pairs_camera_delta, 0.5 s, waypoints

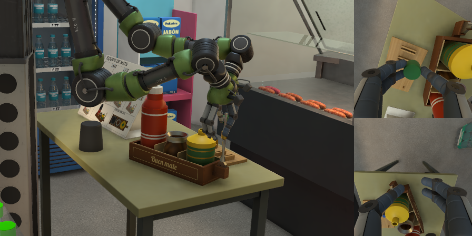R 119 42 1535, -5 96 28, -79 14 -60, 32, tips 0 -25 145, 12 24 146, -12 24 146. L 164 -4 1824, -4 96 28, -63 19 -75, 25, tips 0 21 145, 12 -20 146, -12 -21 146. Base. Camera 666, 5 -96 -28

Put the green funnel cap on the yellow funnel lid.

R: position x=+0 y=+0 z=+0 grip=-1 thumb thumb_x=+0 thumb_y=+0 thumb_z=-1 index index_x=+0 index_y=-1 index_z=+0 middle middle_x=+0 middle_y=+0 middle_z=+0 | L: position x=-67 y=+1 z=-99 rotation rx=-0.3 ry=+0.9 rz=+0.5 grip=-15 thumb thumb_x=+0 thumb_y=-9 thumb_z=-2 index index_x=+0 index_y=+7 index_z=-2 middle middle_x=+0 middle_y=+8 middle_z=-3 | base forward=+0 left=+0 turn_left=+0.0
